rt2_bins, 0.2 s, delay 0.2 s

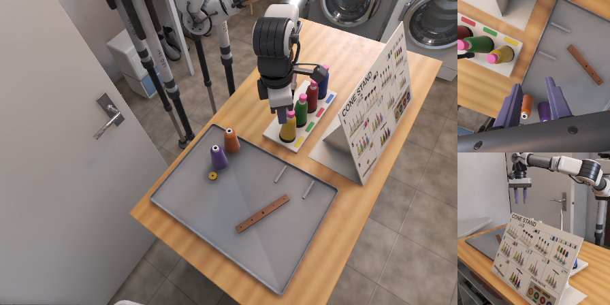R 732 -82 279, 8 11 -99, 80 -60 0, 33. Base. Camera 1020 -397 820, -45 23 -86, 60 79 -11

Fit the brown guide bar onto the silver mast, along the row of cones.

0 145 103 109 127 128 151 179 128 128 128
